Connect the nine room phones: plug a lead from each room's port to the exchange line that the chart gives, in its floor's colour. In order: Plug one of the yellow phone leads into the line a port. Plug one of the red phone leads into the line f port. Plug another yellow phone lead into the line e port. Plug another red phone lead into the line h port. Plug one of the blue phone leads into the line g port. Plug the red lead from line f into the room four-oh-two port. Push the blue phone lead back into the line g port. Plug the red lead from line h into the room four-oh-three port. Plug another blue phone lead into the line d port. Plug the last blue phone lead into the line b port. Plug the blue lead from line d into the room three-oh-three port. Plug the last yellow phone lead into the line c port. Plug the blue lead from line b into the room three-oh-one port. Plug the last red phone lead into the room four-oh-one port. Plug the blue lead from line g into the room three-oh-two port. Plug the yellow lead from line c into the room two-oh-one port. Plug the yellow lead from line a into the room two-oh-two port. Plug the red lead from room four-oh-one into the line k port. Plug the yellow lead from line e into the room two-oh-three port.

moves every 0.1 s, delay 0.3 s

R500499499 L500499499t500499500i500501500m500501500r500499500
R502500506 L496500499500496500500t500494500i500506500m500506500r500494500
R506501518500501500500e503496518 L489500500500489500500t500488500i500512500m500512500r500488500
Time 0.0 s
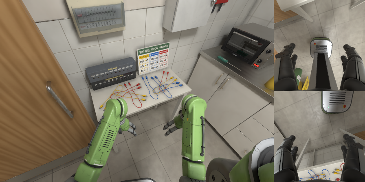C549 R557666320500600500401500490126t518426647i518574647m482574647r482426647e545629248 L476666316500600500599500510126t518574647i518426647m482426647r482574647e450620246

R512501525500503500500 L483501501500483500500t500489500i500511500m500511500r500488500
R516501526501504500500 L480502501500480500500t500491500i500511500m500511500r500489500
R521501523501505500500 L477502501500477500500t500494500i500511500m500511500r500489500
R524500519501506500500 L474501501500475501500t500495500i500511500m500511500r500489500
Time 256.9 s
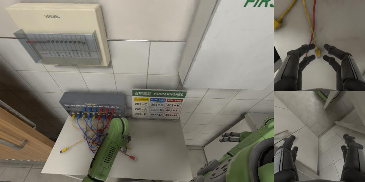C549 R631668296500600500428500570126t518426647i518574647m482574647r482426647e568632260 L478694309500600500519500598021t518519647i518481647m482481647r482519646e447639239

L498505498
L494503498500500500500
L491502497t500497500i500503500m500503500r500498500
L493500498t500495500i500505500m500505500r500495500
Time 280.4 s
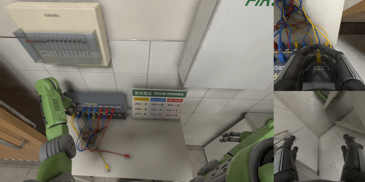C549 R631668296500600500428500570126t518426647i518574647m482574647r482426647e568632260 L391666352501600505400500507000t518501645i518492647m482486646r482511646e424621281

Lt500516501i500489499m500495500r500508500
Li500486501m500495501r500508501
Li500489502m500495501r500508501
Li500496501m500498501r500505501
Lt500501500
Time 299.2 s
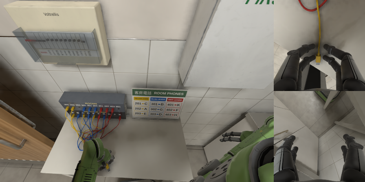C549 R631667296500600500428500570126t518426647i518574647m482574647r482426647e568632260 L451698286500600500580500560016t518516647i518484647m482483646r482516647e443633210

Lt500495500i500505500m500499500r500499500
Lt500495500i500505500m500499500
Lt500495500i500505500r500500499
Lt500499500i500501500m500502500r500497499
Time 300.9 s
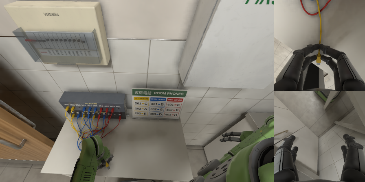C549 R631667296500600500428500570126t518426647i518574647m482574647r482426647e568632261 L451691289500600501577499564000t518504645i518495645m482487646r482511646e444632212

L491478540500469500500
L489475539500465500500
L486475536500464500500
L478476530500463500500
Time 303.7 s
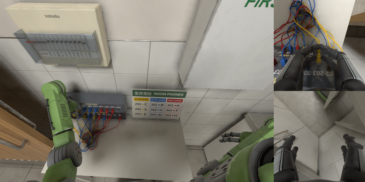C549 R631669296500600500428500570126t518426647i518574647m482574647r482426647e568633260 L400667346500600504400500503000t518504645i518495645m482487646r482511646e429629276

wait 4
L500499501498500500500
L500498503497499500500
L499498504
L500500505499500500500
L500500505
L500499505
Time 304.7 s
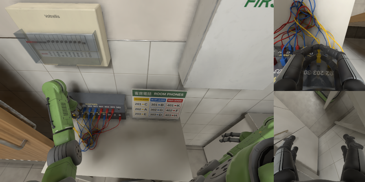C549 R631669296500600500428500570126t518426647i518574647m482574647r482426647e568633260 L400666347500600501400500502000t518504645i518495645m482487646r482511646e428627279

L500499504
L500499505
L500499506
L500499507
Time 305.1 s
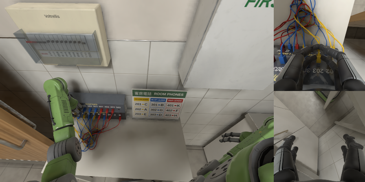C549 R631669296500600500428500570126t518426647i518574647m482574647r482426647e568633260 L400667349500600500400500502000t518504645i518495645m482487646r482511646e428626281

L500499508
L500499508
L500499508
L500499507
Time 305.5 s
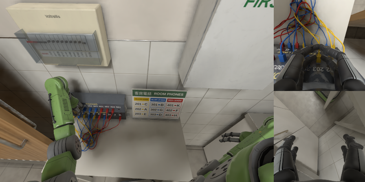C549 R631669296500600500428500570126t518426647i518574647m482574647r482426647e568633261 L400666352500600500400500502000t518504645i518495645m482487646r482511646e427625284

L500499504
L500499502
L499499500
L500499499
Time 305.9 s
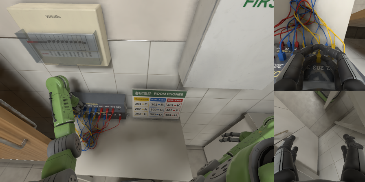C548 R631669297500600501428499570126t518426647i518574647m482574647r482426647e568633261 L400667353501600500400501502000t518504645i518495645m482487646r482511646e427625285

L500499498
L500499498
L500499498
hold
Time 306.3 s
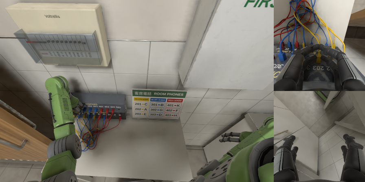C549 R631669296500600500428500570126t518426647i518574647m482574647r482426647e568633260 L400666351500600500400500502000t518504645i518495645m482487646r482511646e427625283

hold
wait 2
L500499497
hold
L500499497
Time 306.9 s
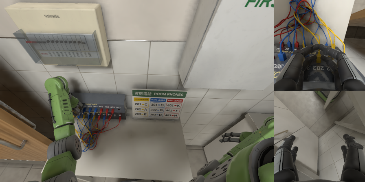C549 R631669296500600500428500570126t518426647i518574647m482574647r482426647e568633259 L400666351500600500400500502000t518504645i518495645m482487646r482511646e428626282

hold
hold
L500499498
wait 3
Lt500474482i500537472m500541472r500459471
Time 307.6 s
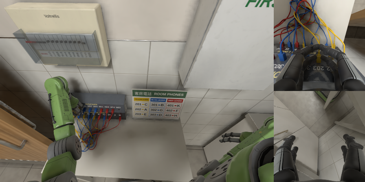C549 R631669295500600500428500570126t518426647i518574647m482574647r482426647e568633259 L400666351500600500400500502000t518504645i518495645m482487646r482511646e428626281

Lt500486490i500523485m500528484r500473484
Lt500504499i500499498m500507497r500495497
Lt500514501i500487501m500495500r500507500
Li500486502m500494500r500508500
Lt500509502i500489502r500507500
hold
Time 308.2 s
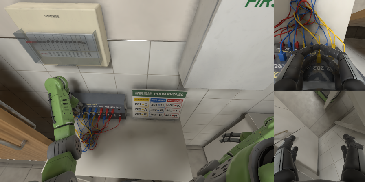C549 R631669295500600500428500570126t518426647i518574647m482574647r482426647e568633259 L400666351500600500400500502001t518510645i518493644m482485646r482513646e428626282

Lm500499500r500502500
L499497499r500502501
L500491498500501500500
L502485495500502500500m500501500r500500501
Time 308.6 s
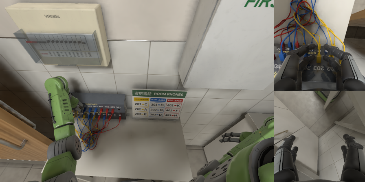C549 R631669296500600500428500570126t518426647i518574647m482574647r482426647e568633260 L400666351500600500400500502021t518519647i518482646m482481646r482518646e428626282

L507480491500502500500r500499500
L514480484t500505500i500495500m500496500r500503500
L524484476t500509500i500490500m500490500r500509500
L535490471m500491500
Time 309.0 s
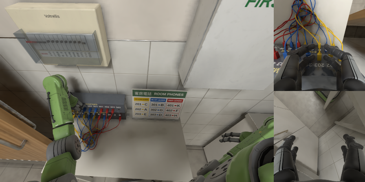C549 R631669296500600500428500570126t518426647i518574647m482574647r482426647e568633259 L402661349500600501400500504021t518519647i518482646m482482646r482519647e429623281

L545497472
L552501474
L555503476
L556504478
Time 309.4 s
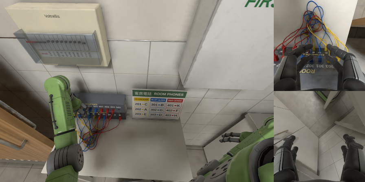C549 R631669296500600500428500570126t518426647i518574647m482574647r482426647e568633260 L416656338500600501400500505039t518527647i518473646m482473646r482527647e436622269

L556507480499501499500
L556509482
L557510482
L558510482
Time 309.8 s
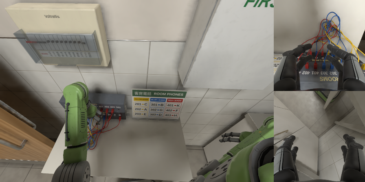C549 R631669296500600500428500570126t518426647i518574647m482574647r482426647e568633260 L440658329499600501400499505040t518528647i518472646m482472646r482528647e445624257

L558510483
L555511484
L549510485
L542509487
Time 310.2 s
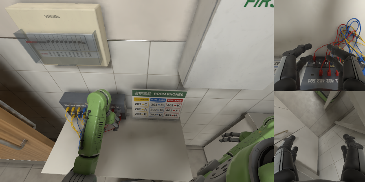C549 R631669296500600500428500570126t518426647i518574647m482574647r482426647e568633260 L464662322499600501400499505040t518528647i518472646m482472646r482528647e449627252

L534507489
L527505491
L520504493
L514502495
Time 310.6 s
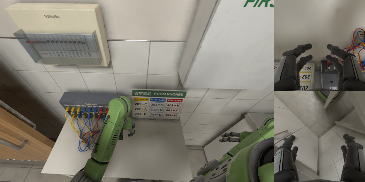C549 R631669296500600500428500570126t518426647i518574647m482574647r482426647e568633260 L483666317499600500400499505040t518528647i518472646m482472646r482528647e453631252

hold
hold
hold
hold
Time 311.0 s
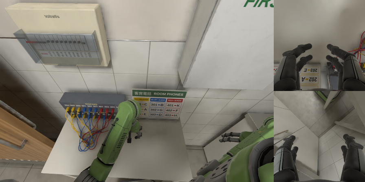C549 R630669296500600500428500570126t518426647i518574647m482574647r482426647e568633260 L489667315500600500400500505040t518528647i518472646m482472646r482528647e454632252

hold
L499500499
hold
hold
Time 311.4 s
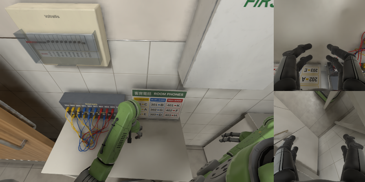C549 R631669296500600500428500570126t518426647i518574647m482574647r482426647e568633260 L489667315500600500400500505040t518528647i518472646m482472646r482528647e455633252

hold
hold
hold
hold
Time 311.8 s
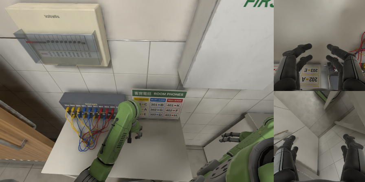C549 R631669296500600500428500570126t518426647i518574647m482574647r482426647e568633260 L489667315500600500400500505040t518528647i518472646m482472646r482528647e454633252

hold
hold
hold
hold
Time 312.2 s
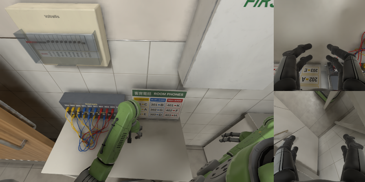C549 R631669296500600500428500570126t518426647i518574647m482574647r482426647e568633260 L489667315500600500400500505040t518528647i518472646m482472646r482528647e454633252

done
